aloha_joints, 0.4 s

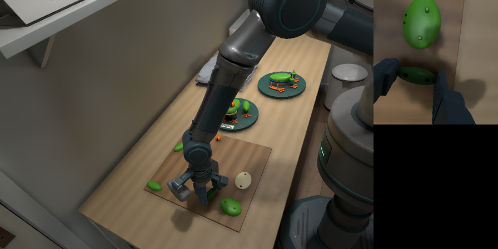R joints -31 52 99 7 25 48, 520 311 38, 3 8 -100, 39 92 8, 59. Torso joints 268. Base. Camera 302 673 748, 38 -65 -66, -92 -35 -18
[-0.545, 0.900, 1.733, 0.114, 0.442, 0.843, 0.65, 0.268, 0.000, 0.000, 0.000]

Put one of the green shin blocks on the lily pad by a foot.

[-0.436, 0.740, 1.927, 0.113, 0.402, 0.921, 0.60, 0.268, 0.000, 0.000, 0.000]
